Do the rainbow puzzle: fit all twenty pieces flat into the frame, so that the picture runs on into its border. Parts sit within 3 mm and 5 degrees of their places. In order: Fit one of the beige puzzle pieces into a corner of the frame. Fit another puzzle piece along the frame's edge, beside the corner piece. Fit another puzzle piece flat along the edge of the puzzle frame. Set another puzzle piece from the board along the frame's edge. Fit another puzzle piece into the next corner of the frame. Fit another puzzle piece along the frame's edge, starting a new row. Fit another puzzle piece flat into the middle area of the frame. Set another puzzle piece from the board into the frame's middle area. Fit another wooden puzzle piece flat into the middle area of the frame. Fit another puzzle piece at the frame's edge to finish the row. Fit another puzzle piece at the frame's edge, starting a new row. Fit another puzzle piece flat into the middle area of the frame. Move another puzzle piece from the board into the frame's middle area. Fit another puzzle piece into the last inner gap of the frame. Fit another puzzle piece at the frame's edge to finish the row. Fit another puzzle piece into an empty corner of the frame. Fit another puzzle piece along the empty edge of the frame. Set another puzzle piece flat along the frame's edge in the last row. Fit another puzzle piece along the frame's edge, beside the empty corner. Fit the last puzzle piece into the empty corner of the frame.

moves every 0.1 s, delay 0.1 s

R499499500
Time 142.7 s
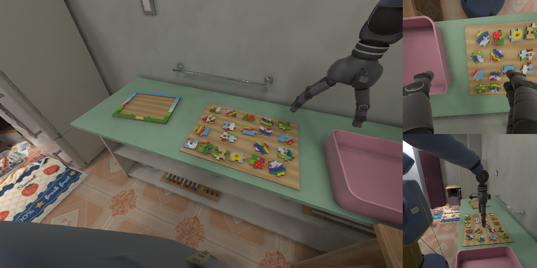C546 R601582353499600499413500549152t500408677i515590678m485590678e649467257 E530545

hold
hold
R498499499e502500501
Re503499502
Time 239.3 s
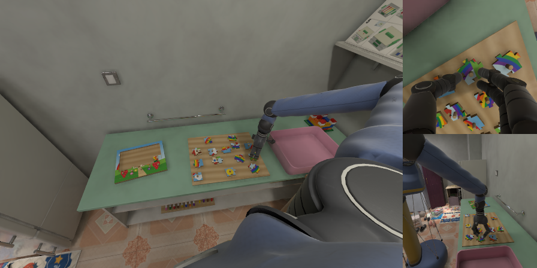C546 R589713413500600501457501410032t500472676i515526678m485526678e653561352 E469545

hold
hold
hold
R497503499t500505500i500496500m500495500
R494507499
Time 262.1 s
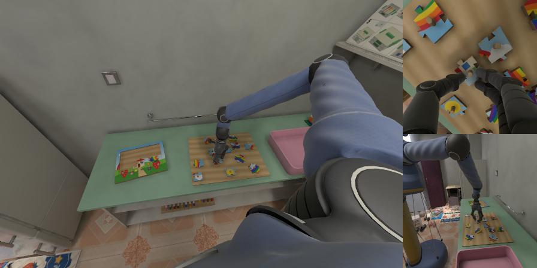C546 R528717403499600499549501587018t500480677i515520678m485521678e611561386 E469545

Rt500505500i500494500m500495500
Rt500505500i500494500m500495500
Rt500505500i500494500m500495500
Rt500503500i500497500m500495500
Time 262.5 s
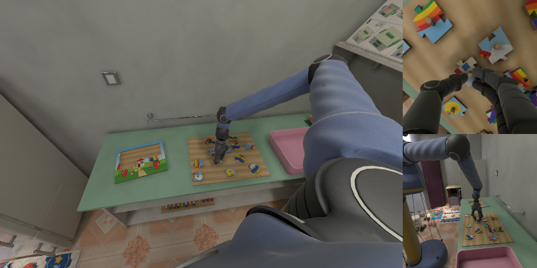C546 R528717403499600499549501587007t500485677i515514679m485515678e610561386 E469545

Rt500500499i500499499m500495500
Rt500500499m500495500
Rm500495500
Rt500504499i500496499m500499500
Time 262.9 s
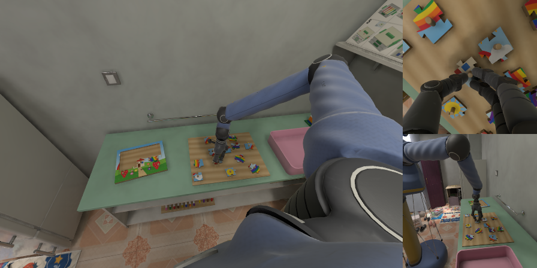C546 R528717403499600499549501587004t500485677i515513679m485510678e610561386 E469545

Rt500508497i500493497m500498498
Rt500511496i500490497m500496497
Ri500490496
hold
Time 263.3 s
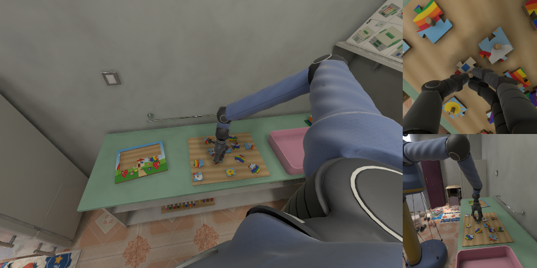C546 R528717403499600499549501587000t500488676i515513679m485505676e610561386 E469545

R500498499i500489496
R499491499
R496482498500502500500
R484477498500507500500
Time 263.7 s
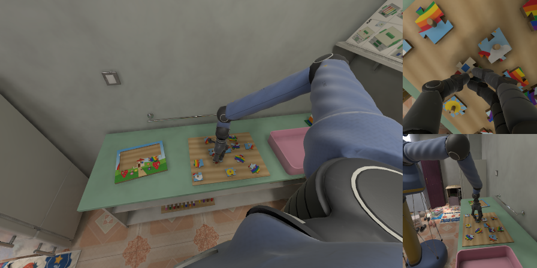C546 R528715403499600499549501587000t500489676i515513679m485505675e611561386 E469545

R469478497500513499500
R455485497500521499500e466498517
R447493497500528500500e456504519
R444498497500533500500e454510518
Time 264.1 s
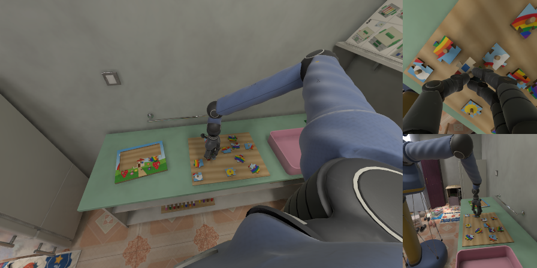C546 R512708402499600500570501572000t500489676i515513679m485505675e603559390 E469545

R445499496500535500500e456514515
R445498496500535500500e455514513
R445498496500535501500e453511512
R444498496501536501500e452512510
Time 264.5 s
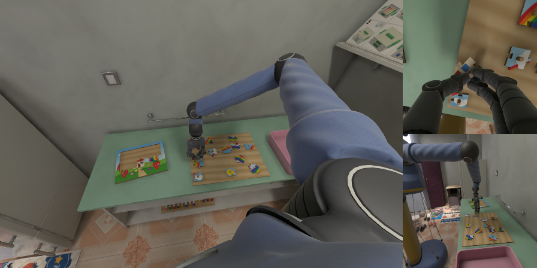C546 R488708401500600499596500527000t500489676i515513679m485505675e583564397 E469545

R445498497501535500500e455517507
R444497497500535501500e454516505
R445499496500536501500
R444498496500536501500
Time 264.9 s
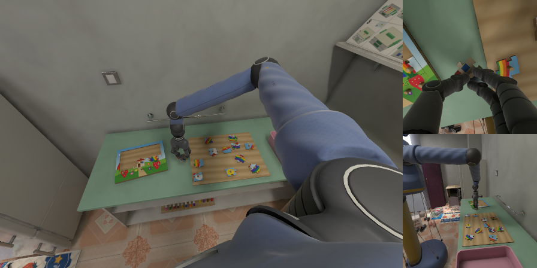C546 R464708400499600500596500473000t500489676i515513679m485505675e562569400 E469545

R445498496500535500500
R445498496501535500500
R444498497501535500500
R445499496500535501500
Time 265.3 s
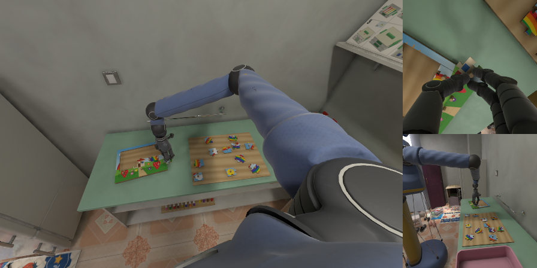C546 R437708398500600500563500423000t500489676i515513679m485505675e535578399 E469545

R445499496501535501500e451515491
R445498497501536500500e448512489
R445498497501535500500
R445499496501535500500
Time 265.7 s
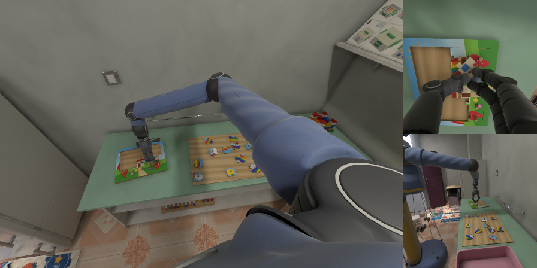C546 R416707397500600500521500402000t500489676i515513679m485505675e519582396 E469545

R445498496501535501500
R449499496501533501500e448507480
R454500497501530501500e449497481
R462502498501524501500t500507497i500488495
